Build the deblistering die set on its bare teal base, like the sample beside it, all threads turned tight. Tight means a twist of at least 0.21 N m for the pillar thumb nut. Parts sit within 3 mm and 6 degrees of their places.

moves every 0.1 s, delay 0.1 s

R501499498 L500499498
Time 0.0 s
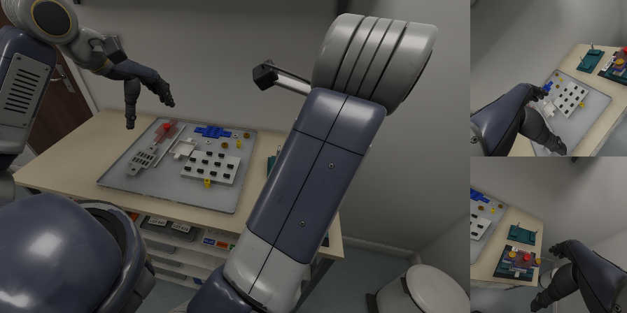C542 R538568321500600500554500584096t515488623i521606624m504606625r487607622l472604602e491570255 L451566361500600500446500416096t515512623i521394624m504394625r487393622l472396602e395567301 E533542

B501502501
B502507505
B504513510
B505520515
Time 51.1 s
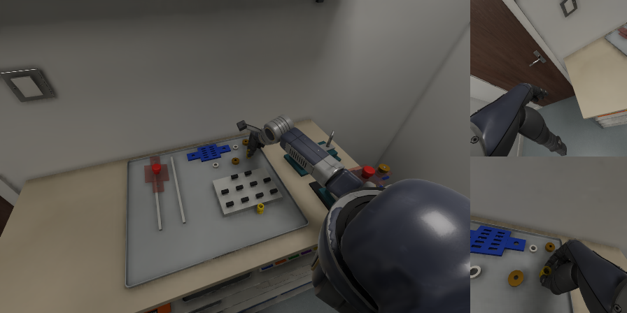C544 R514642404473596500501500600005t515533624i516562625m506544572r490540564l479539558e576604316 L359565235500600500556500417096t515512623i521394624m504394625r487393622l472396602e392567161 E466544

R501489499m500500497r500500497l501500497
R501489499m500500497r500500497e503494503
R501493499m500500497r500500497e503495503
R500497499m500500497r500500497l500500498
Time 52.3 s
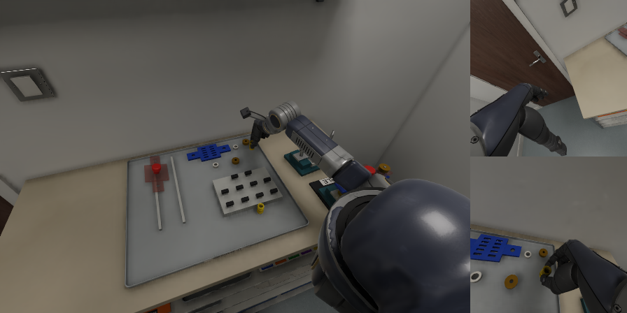C544 R519629405473596500501500600005t515533624i516562626m507544563r490541557l479541552e580598317 L359565235500600500556500417096t515512623i521394624m504394625r487393622l472396602e393567161 E466544

R541473501m500501499r500502499l500501499
R545476502
R546479502
R547482502e515489490
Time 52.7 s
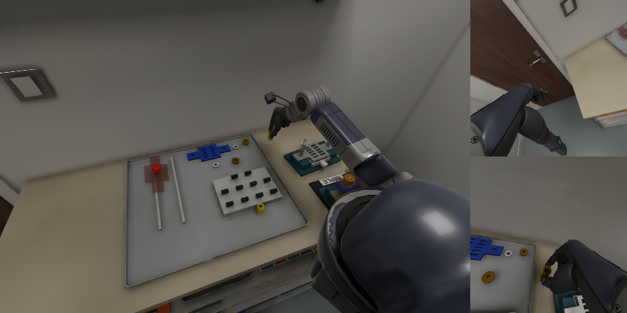C544 R538618406473596500501500600006t515533624i515563626m507545562r490543556l478542551e587593314 L359565235500600500556500417096t515512623i521394624m504394625r487393622l472396602e392567161 E466544

R548483502e514489491
R548485502e512489492
R548486502
R549488502
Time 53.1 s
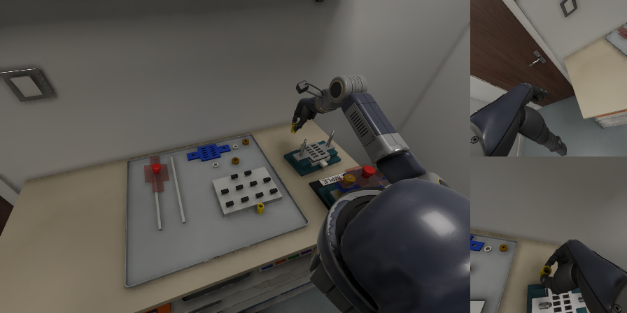C544 R558612407472596500501500600006t515533624i515563626m507545562r490543556l478542551e593589310 L359565236500600500556500417096t515512623i521394624m504394625r487393622l472396602e392567161 E466544

R549490502
R550491501
R548493501e505489499
R542497501e504489501
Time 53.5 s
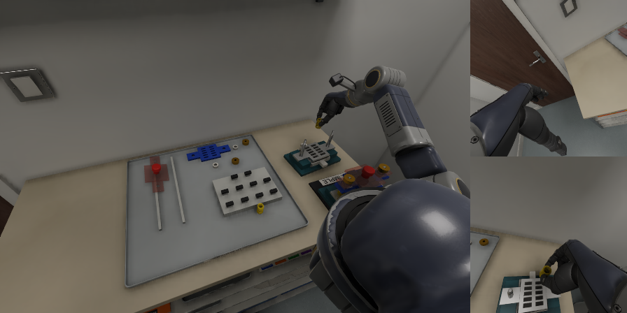C544 R582608408472596500501500600006t515533624i515563626m507545562r490543556l478542551e595585309 L359565236500600500556500417096t515512623i521394624m504394625r487393622l472396602e392567161 E466544

R535501501e502491502
R522505501
R511508500
R504506499
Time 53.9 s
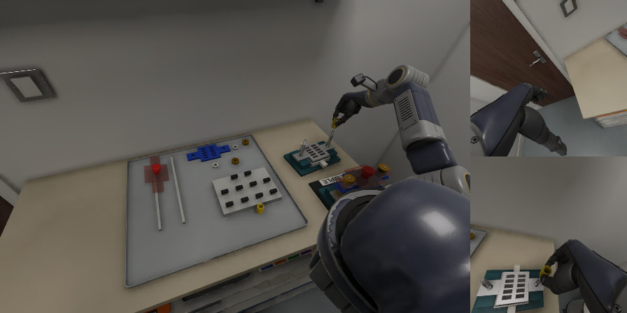C544 R590611409472596500501500600006t515533624i515563626m507545562r490543556l478542551e595583309 L359565236500600500556500417096t515512623i521394624m504394625r487393622l472396602e392567161 E466544

hold
hold
hold
R499504498501499500500
R499508497501499499500
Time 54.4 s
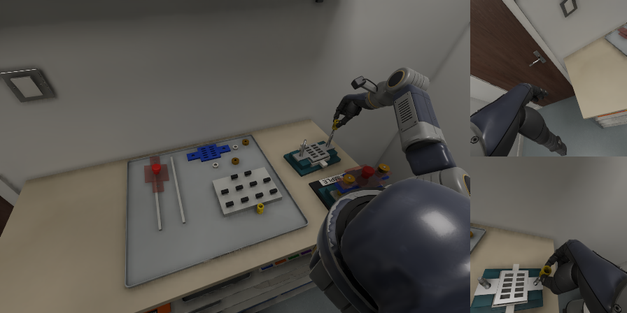C544 R591611409472596500501500600006t515533624i515563626m507545562r490543556l478542551e595584309 L359565236500600500556500417096t515512623i521394624m504394625r487393622l472396602e392567161 E466544

R500511498
R500512498
R500512499
R500512499
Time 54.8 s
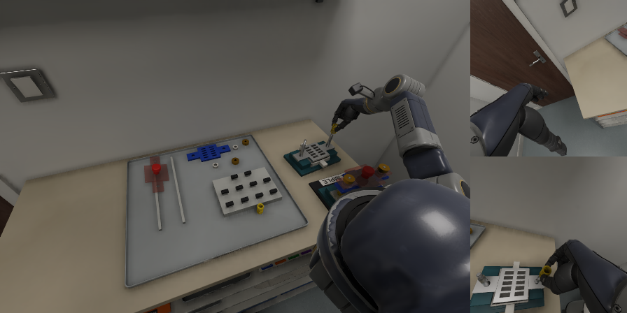C544 R590617408473596500500500600006t515533624i515563626m507545562r490543556l478542551e595587308 L359565236500600500556500417096t515512623i521394624m504394625r487393622l472396602e392567161 E466544

R500516499
R500520499
R500523499
R500524499e498508497
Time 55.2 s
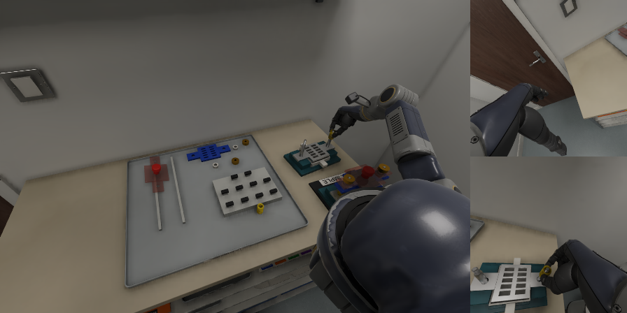C544 R590624408473596500500499600006t515533624i515563626m507545562r490543556l478542551e593591307 L359565236500600500556500417096t515512623i521394624m504394625r487393622l472396602e392567161 E466544

R501519499e498507497
R501513498e498506498
R500506499
hold
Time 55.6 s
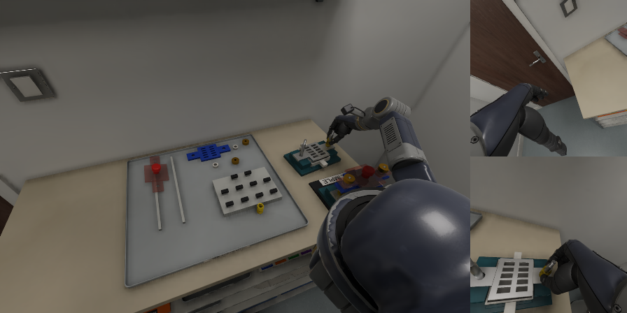C544 R590632408473596500500499600006t515533624i515562626m507545562r490543556l478542551e593593306 L359565236500600500556500417096t515512623i521394624m504394625r487393622l472396602e392567161 E466544

hold
Rt502509498i501491498
Rt500503499i500497499
Rt500499500i500501500
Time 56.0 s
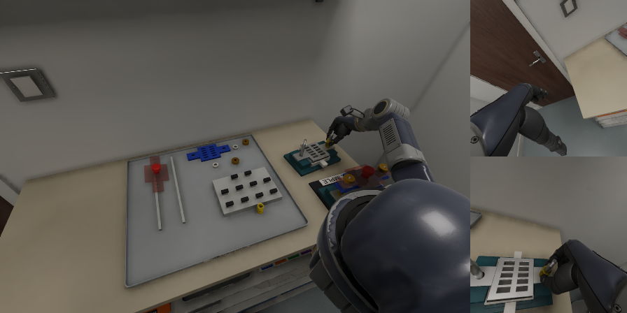C544 R590632408473596501500499600006t515533624i515563626m507545562r490543556l478542551e593593307 L359565236500600500556500417096t515512623i521394624m504394625r487393622l472396602e392567161 E466544

R500498499t500498500i500502500
R500490499t500497500i500503500
R500480499t500496500i500504500
R501468499t500493500i500506500m500499505r500499502l500498504
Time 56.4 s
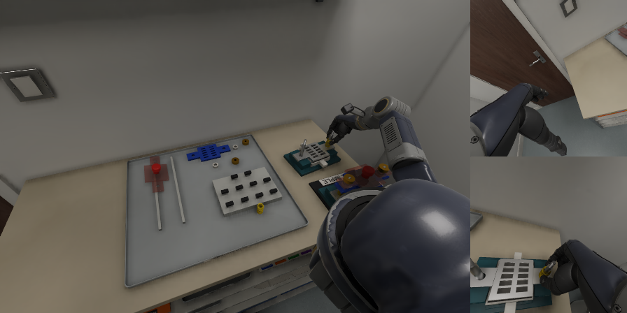C544 R590626408473596500500499600012t515529624i515567626m507545562r490543556l478542551e593592307 L359565236500600500556500417096t515512623i521394624m504394625r487393622l472396602e392567161 E466544

R500461498t500496500i500502500m500499506r500498506l500499503
R495463494501496499500t500495500i500503500m500500506r500499504l501498506
R489470490501491499500m500500506r500499503e506488498
R482479484501486498500m500500505r500500502l500500503e506494494
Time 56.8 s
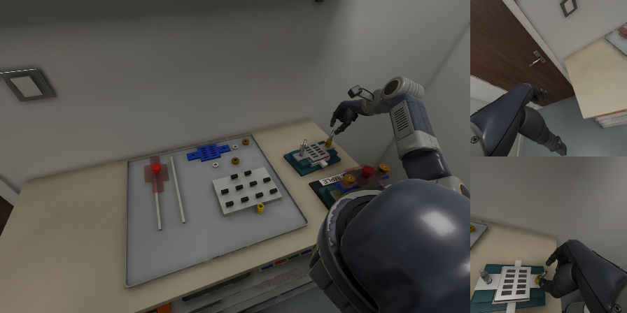C544 R587612406475597499491498600019t515524624i515571626m507544570r490541561l479539557e596586307 L359565236500600500556500417096t515512623i521394624m504394625r487393622l472396602e392567161 E466544

R477486478501483497500m500499504l500500502e504502491
R474493475501482498500m499500502r500500502l500500502e503506490
R472496475501482498500m499500502r500500502l501499502e502507491
R473500474501482498500r500500502e501508492
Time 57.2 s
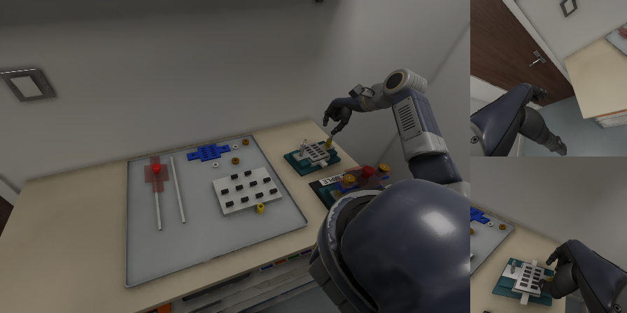C544 R576609395480598495465497594019t515523624i515571626m506544574r490541564l479539559e598588303 L359565236500600500556500417096t515512623i521394624m504394625r487393622l472396602e392567161 E466544

R473502474500482498500m500500501r500500502e500508493
R473502475500482498500e500506495
R472503475500481499500e499507496
R473504474500481499500r500499501e498507497
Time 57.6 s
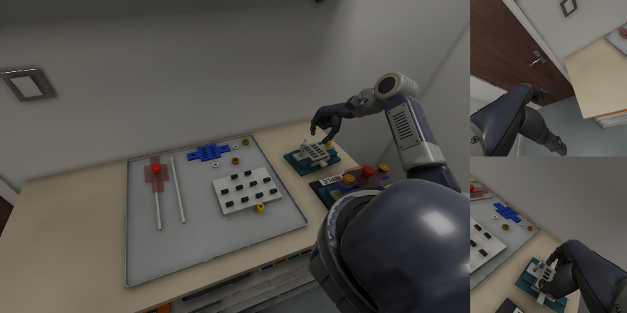C544 R564611384485598491440498580020t515523624i515571626m506544574r490541565l479539559e598591300 L359565236500600500556500417096t515512623i521394624m504394625r487393622l472396602e392567161 E466544

R473505475499482499500e498506498
R473506475499482499500
R473507475499482499500
R473508475499482500500
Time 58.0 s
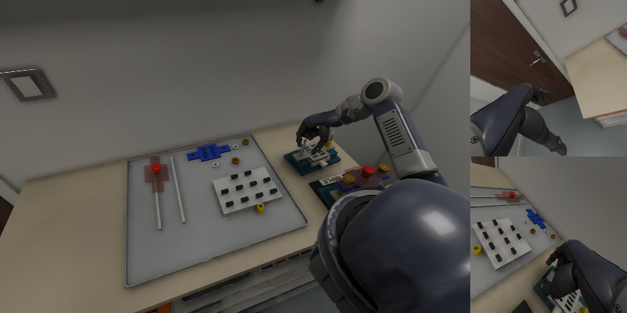C544 R553613375489599487423500563020t515523624i515571626m506544574r490540566l479539559e596594299 L359565236500600500556500417096t515512623i521394624m504394625r487393622l472396602e392567161 E466544

R473508475498482500500
R473509475498482500500e496504503
R473509475498481500500
R474510475498481500500
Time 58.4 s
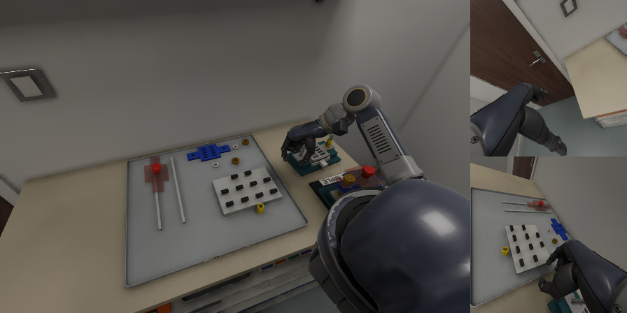C544 R540618362495598481407502536020t515523624i515571626m506544574r490540566l479539559e594597300 L359565236500600500556500417096t515512623i521394624m504394625r487393622l472396602e392567161 E466544

R474511476498482501500
R473512476497482501500
R474513476497482501500e492506506
R474515475497482501500e492506506
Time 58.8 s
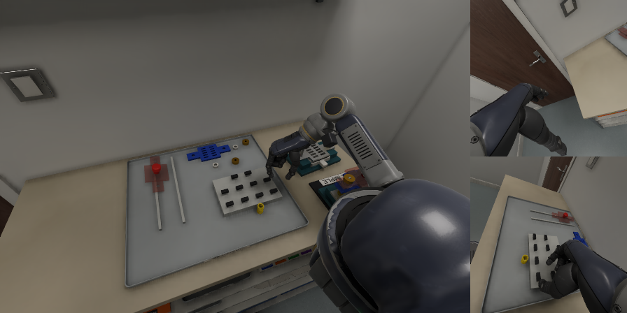C544 R530623353499597477401502512020t515523624i515571626m506544574r490540566l479539559e591601302 L359565236500600500556500417096t515512623i521394624m504394625r487393622l472396602e392567161 E466544

R475516476497483501500e490507507
R477518479497484501500e489509507
R482520483497486501500e490509505
R489520489498491501500e492508501
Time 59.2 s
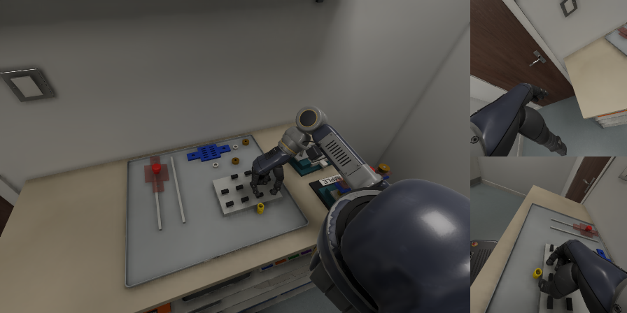C544 R520631344504596473401501488020t515523624i515571626m506544574r490540566l479539559e586604305 L359565236500600500556500417096t515512623i521394624m504394625r487393622l472396602e392567161 E466544

R496517496499496501500e495506498
R500510499
hold
R501500499
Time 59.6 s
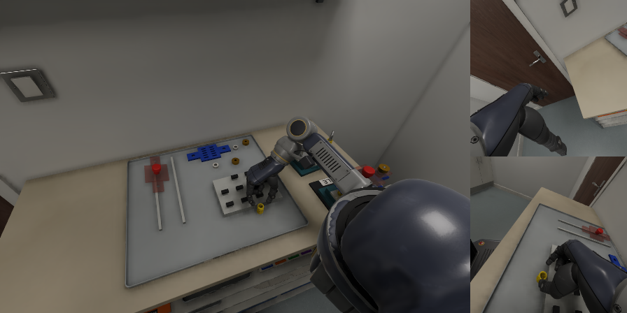C544 R519636343504596473401500484020t515523624i515571626m506544574r490540566l479539559e585606304 L359565235500600500556500417096t515512623i521394624m504394625r487393622l472396602e392567161 E466544

hold
hold
hold
R502500500
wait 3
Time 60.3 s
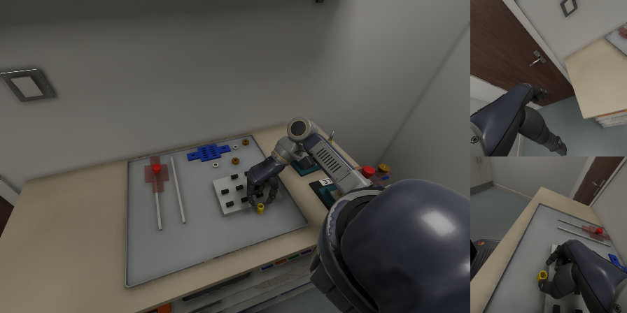C544 R519636343504596473401500485020t515523624i515571626m506544574r490540566l479539559e585606304 L359565236500600500556500417096t515512623i521394624m504394625r487393622l472396602e392567161 E466544

R501508499
R501515499
R501516499500499500500
R501513499501499500500t500504500i499494499
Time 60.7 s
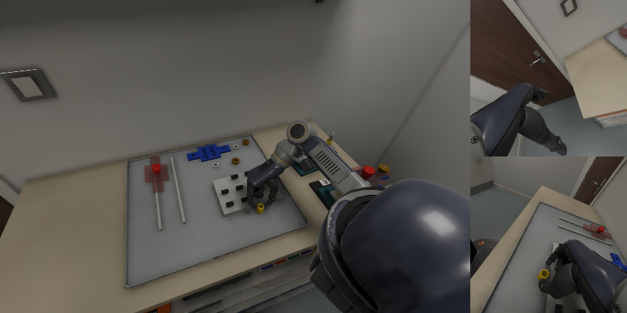C544 R519640343504596472401500484020t515523624i515571626m506544574r490540566l479539559e584608303 L359565236500600500556500417096t515512623i521394624m504394625r487393622l472396602e392567161 E466544

R500507499t500512500i500486500
hold
Rt500502499i500497499
Rt501506498i501494497m500500499r500500499l500500499
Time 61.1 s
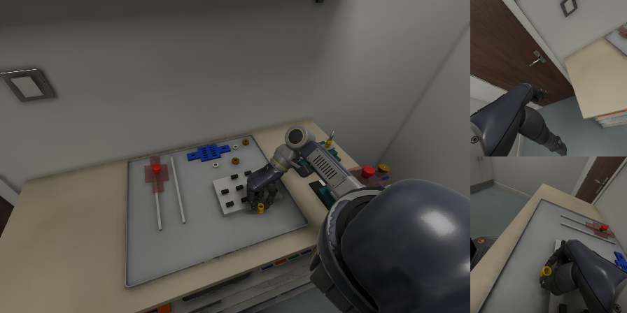C544 R519643343504596473401500484007t515531625i515562627m506544574r490540566l479539559e584609302 L359565236500600500556500417096t515512623i521394624m504394625r487393622l472396602e392567161 E466544

Rt502510497i502490496m500500497r500500497l500500497
Rt502512497l501500497
R501496500m500500497r500500497
R501492499t501511497i501490497m500500497r500500497l501501497
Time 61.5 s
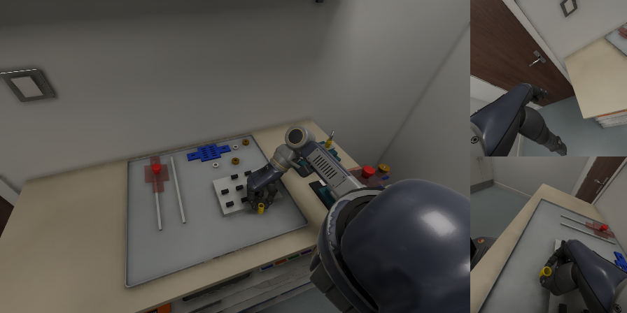C544 R519643343504596473401500484006t515531624i516561625m506544572r490540563l479539557e584609302 L359565236500600500556500417096t515512623i521394624m504394625r487393622l472396602e392567161 E466544

R500489499m500500497
R500489499m500500497r500500497
R501493499m500500497r500500497l500500498
hold
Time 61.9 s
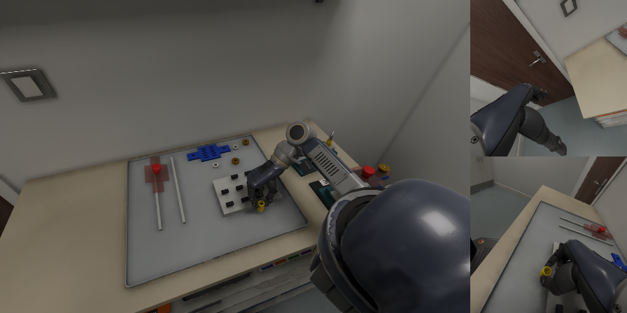C544 R519639343504596473401500484006t515531624i515561625m506544568r490540560l479540554e584608303 L359565236500600500556500417096t515512623i521394624m504394625r487393622l472396602e392567161 E466544

Rm500500497r500501498l500501498
hold
R501499500m500500497r500501498l500501499
R503493503500502500500
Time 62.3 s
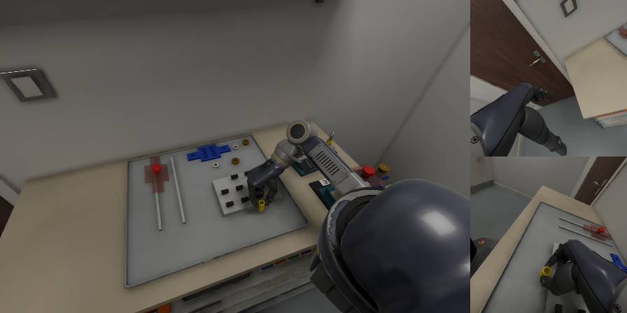C544 R519638343504596473401500484006t515531624i515561625m506544565r490541558l479541552e584608303 L359565236500600500556500417096t515512623i521394624m504394625r487393622l472396602e392567161 E466544

R506486507501505500500
R512482513501509500500m500501499r499501499l500501499e509490502
R518480520501512500500
R523479525501515500500
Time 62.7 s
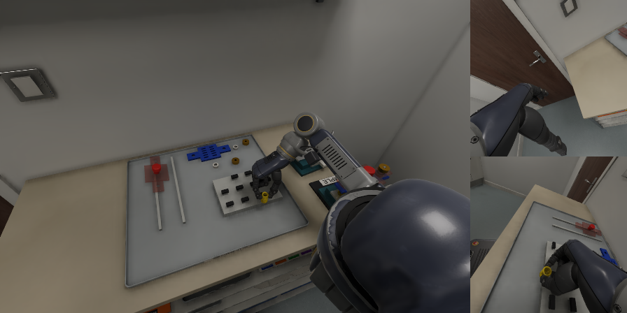C544 R524631349501597474400500496007t515531624i515561625m506545563r490541556l478542551e587604304 L359565236500600500556500417096t515512623i521394624m504394625r487393622l472396602e392567161 E466544

R525479528502517500500t502511497r500502499
R525480529502517500500
R525481530501517500500e508485504
R525482530501517500500e508484504
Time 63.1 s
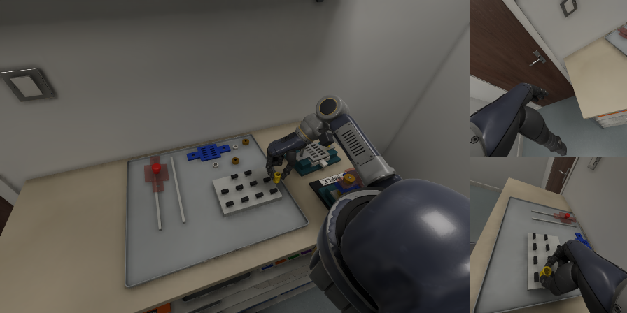C544 R534622362495597476402500522007t515532624i515561625m506545563r490543555l478542551e590598305 L359565236500600500556500417096t515512623i521394624m504394625r487393622l472396602e392567161 E466544

R525482530501517500500e506486504
R526483530500517500500e504487505
R526484529500517500500e503487506
R525485530500517501500e503486507
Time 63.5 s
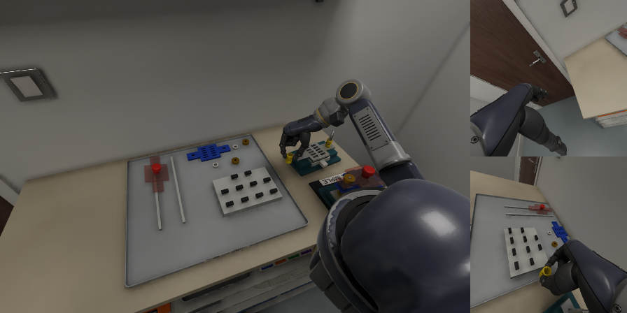C544 R545615375489597478411500546007t515532624i515561625m506545563r490543555l478542551e593592308 L359565236500600500556500417096t515512623i521394624m504394625r487393622l472396602e392567161 E466544

R525486530500517501500e502485508
R525487529499517500500
R525489529499517500500
R522493525499515501500
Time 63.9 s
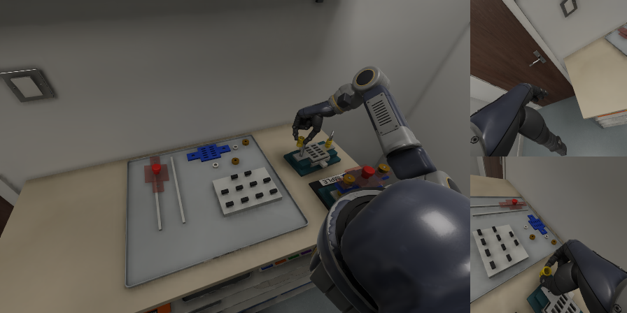C544 R556610389482596481426500567007t515532624i515561625m506545563r490543555l478542551e593586312 L359565236500600500556500417096t515512623i521394624m504394625r487393622l472396602e392567161 E466544

R518496520500512501500
R512502513500508500500
R506507506500504500500
R502505502
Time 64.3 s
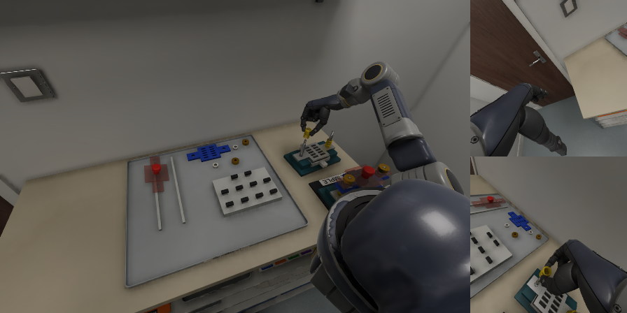C544 R561611395479596482435500576007t515532624i515561625m506545563r490543555l478542551e592585313 L359565235500600500556500417096t515512623i521394624m504394625r487393622l472396602e392567161 E466544

hold
hold
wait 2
R500501498499500498500
R500503498499500497500
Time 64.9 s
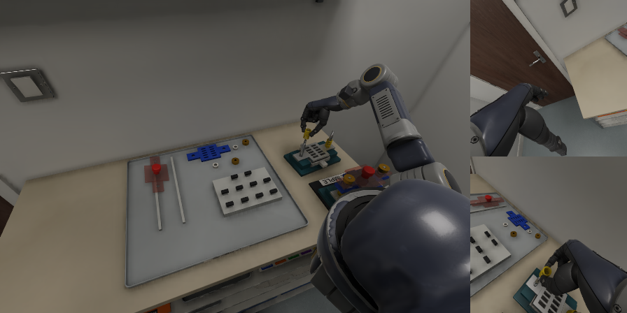C544 R561611396479596482436500576007t515532624i515561625m506545563r490543555l478542551e592585314 L359565236500600500556500417096t515512623i521394624m504394625r487393622l472396602e392567161 E466544

R500504498499500497500
R500505498499500498500
R500508499e501500500
R500511499
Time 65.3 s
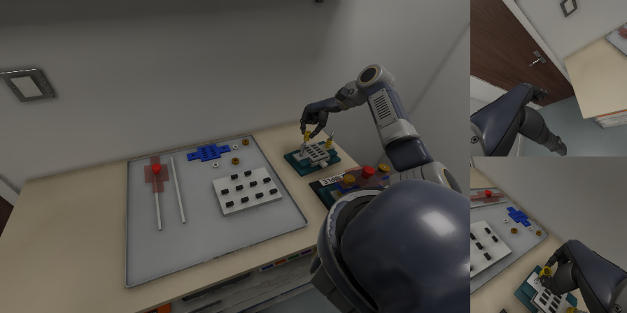C544 R561613395483597481436504576007t515532624i515561625m506545563r490543555l478542551e592585314 L359565236500600500556500417096t515512623i521394624m504394625r487393622l472396602e392567161 E466544

R501512499
R500513499
R500516499
R500520499
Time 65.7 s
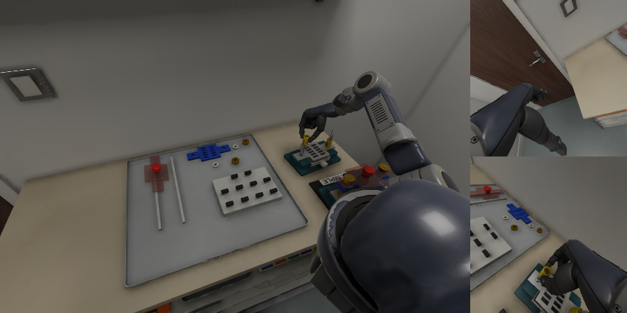C544 R561619395483597481436504576007t515532624i515561625m506545563r490543555l478542551e591588313 L359565236500600500556500417096t515512623i521394624m504394625r487393622l472396602e392567161 E466544

R500524499
R501525499
R501520498
R500513499
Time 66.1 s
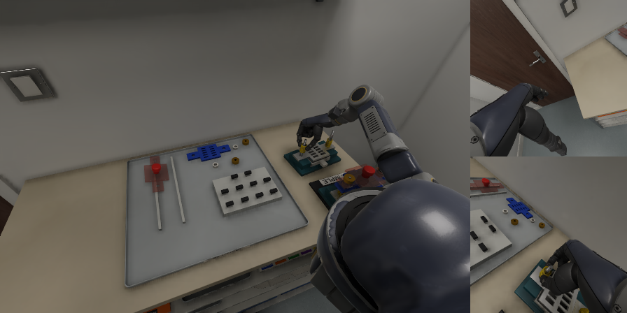C544 R561629395483597480436504576007t515532624i515561625m506545563r490543555l478542551e589593312 L359565235500600500556500417096t515512623i521394624m504394625r487393622l472396602e392567161 E466544

R500506499
hold
hold
Rt501509498i501493498
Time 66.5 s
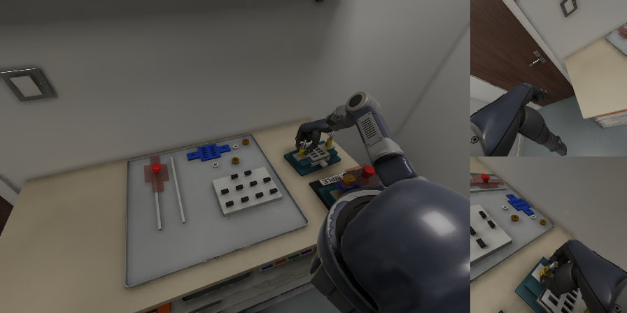C544 R561632395483597481436504576007t515532624i515561625m506545563r490543555l478542551e589593312 L359565235500600500556500417096t515512623i521394624m504394625r487393622l472396602e392567161 E466544

Rt500503499i500498499
Rt500499500i500501500
R501498499t500498500i500502500
R501491499t500496500i500503500e503493501
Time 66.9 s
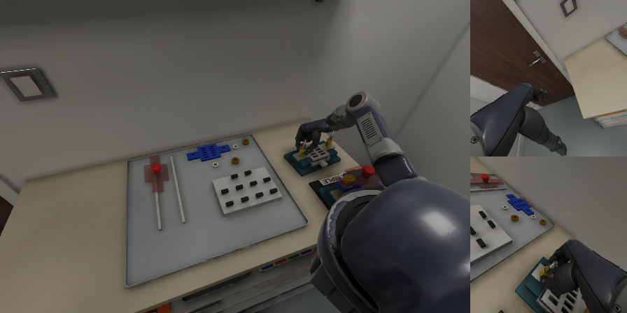C544 R561632395483597481436504576009t515530624i515563625m506545563r490543555l478542551e589593312 L359565236500600500556500417096t515512623i521394624m504394625r487393622l472396602e392567161 E466544

R500481499t500496500i500504500
R500472499t500494500i499507500m500498503r500498504l500498504
R500467499t500497500i499504500m500499503r500499503l500499503
R498471500500501500500t500490500i500511500m500498508r500498507l501498506
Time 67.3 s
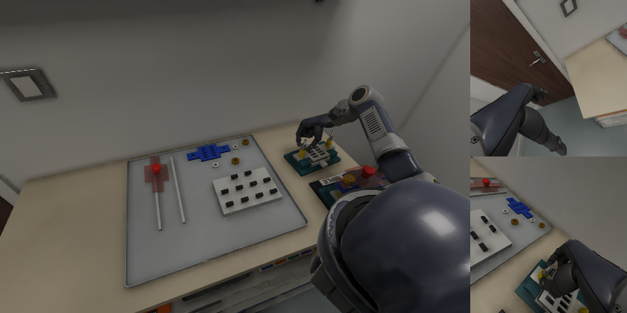C544 R561623395483597481436504576016t515525624i515568625m506544564r490542557l478541552e591589312 L359565235500600500556500417096t515512623i521394624m504394625r487393622l472396602e392567161 E466544

R495480500500502499500t500483500i500517500m500499507r500499504l500500503
R487488501500506498500t500476500i500524500m500500505l500500503
R478495502499510497500t500476500i500523500m500501504r500500502l500500502e501498500
R469500504499513496500t501479499i501518499r500500502
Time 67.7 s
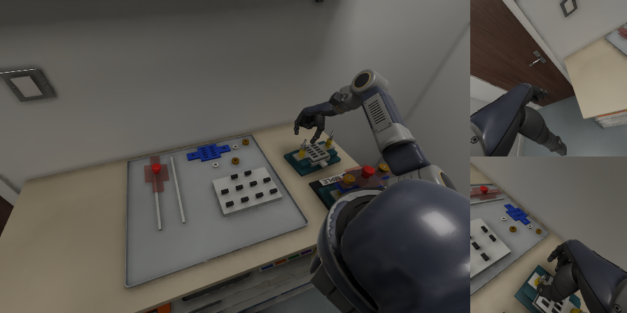C544 R557616396484597482441505581045t515506625i515589626m506543572r490541562l478540557e591586313 L359565236500600500556500417096t515512623i521394624m504394625r487393622l472396602e392567161 E466544

R463502505500516495500t501485499i501513498r500500502
R461504505501517495500r500500502l501500501
R461505505501517495500t500497499r500500502
R460505505500518496500l500500501
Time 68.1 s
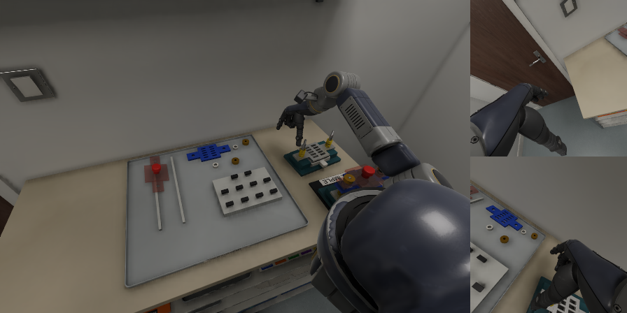C544 R541617399487598485462509592071t516488623i515605624m506544574r490541565l479540558e589587316 L359565236500600500556500417096t515512623i521394624m504394625r487393622l472396602e392567161 E466544

R460506505501518496500l500499501e486494518
R461507505501518496500
R461508505501518496500
R461508505501518496500
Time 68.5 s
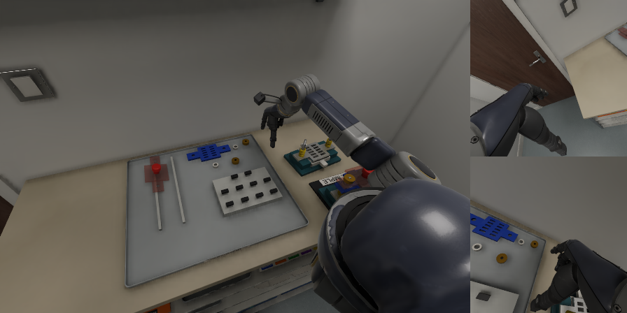C544 R524620402490599488488510599072t515488623i515606624m506544574r490541566l478539560e581585324 L359565235500600500556500417096t515512623i521394624m504394625r487393622l472396602e392567161 E466544

R462508505501518496500
R462509506501518497500
R461510506502518497500e460494523
R461510505502518497500
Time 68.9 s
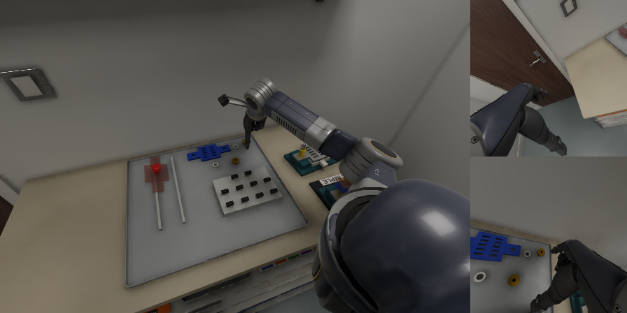C544 R507625404493599492516509598072t515488623i515606624m506544574r490541566l479539560e566583335 L359565235500600500556500417096t515512623i521394624m504394625r487393622l472396602e393567161 E466544

R462510505502518497500
R462511505502518497500
R462512505502518497500
R462513505502518497500
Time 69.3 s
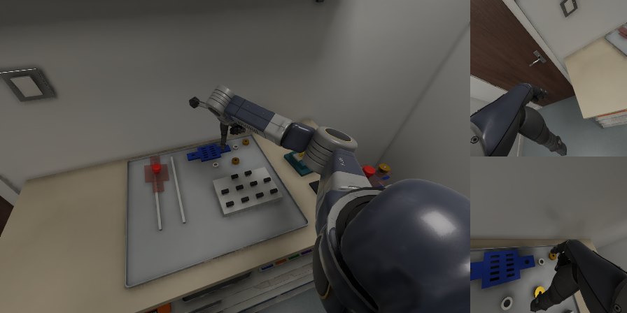C544 R490630407497600496542505591072t515488623i515606624m506544574r490541566l479539560e543582341 L359565235500600500556500417096t515512623i521394624m504394625r487393622l472396602e393567161 E466544

R464513505502517498500
R470514504502514498500
R478514502502511498500
R488514501502507499500
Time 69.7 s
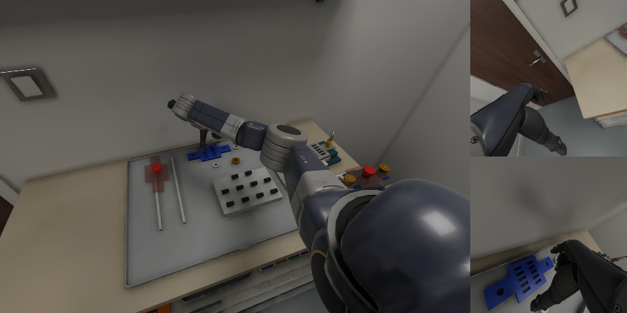C544 R476636410500600499562501578072t515488623i515606624m506544574r490541566l479539560e520581340 L359565235500600500556500417096t515512623i521394624m504394625r487393622l472396602e393567161 E466544

R496513500501504500500
R501509500
hold
R502500499
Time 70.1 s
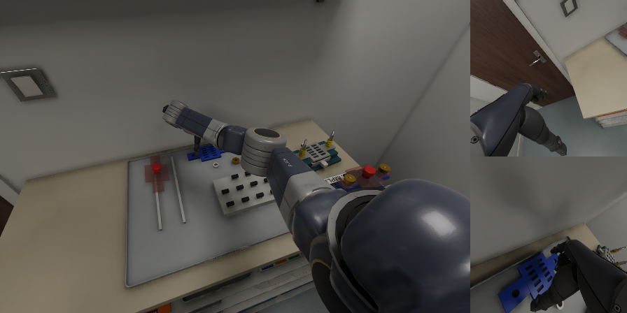C544 R473641410501600500566499575072t515488623i515606624m506544574r490541566l479539560e515582338 L359565235500600500556500417096t515512623i521394624m504394625r487393622l472396602e393567161 E466544

hold
hold
hold
hold
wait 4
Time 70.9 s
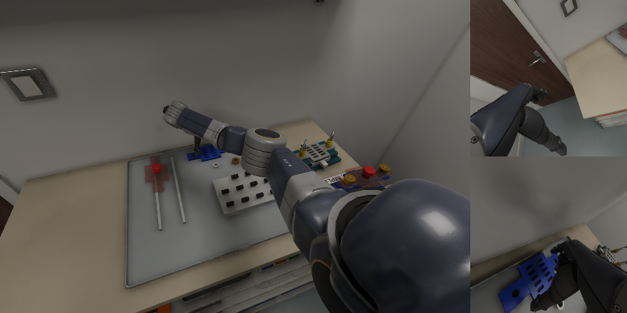C544 R473641410501600500566499575072t515488623i515606624m506544574r490541566l479539560e516582338 L359565235500600500556500417096t515512623i521394624m504394625r487393622l472396602e393567161 E466544

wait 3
R502507500
R501515501
R501516500
R501512500501500500500t500510501i500496501
